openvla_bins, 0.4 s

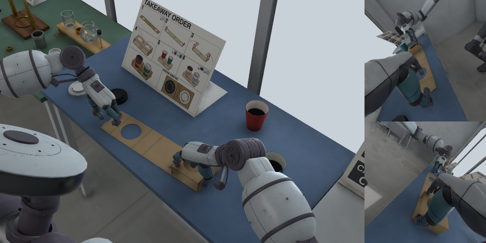R 26 159 1228, -14 58 80, -77 -57 28, 53, tips 21 8 153, 21 109 154, 9 54 93. L -261 0 1423, 15 75 65, -77 -32 55, 29, tips 24 -24 133, 24 -92 135, 8 -55 93. Base. Camera 1067, 0 -68 -73

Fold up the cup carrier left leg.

128 128 128 128 128 128 112 128 128 128 128 128 128 128 128 128 122 134 136 115 142 116 62 128 128 128 128 128 128 128 128 128 128 128 128
